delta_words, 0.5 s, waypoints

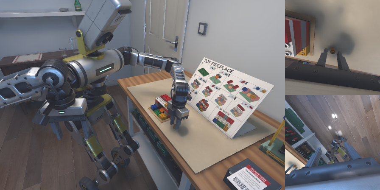R -218 366 356, 0 100 0, -100 0 -9, 73. L 169 550 606, -4 100 -2, 46 0 -89, 31. Base. Camera 588, 0 52 85, 100 -1 0

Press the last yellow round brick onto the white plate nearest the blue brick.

R right 0 L right 1 down 2 away 1 tipaway 1 tipright 2 B500500500
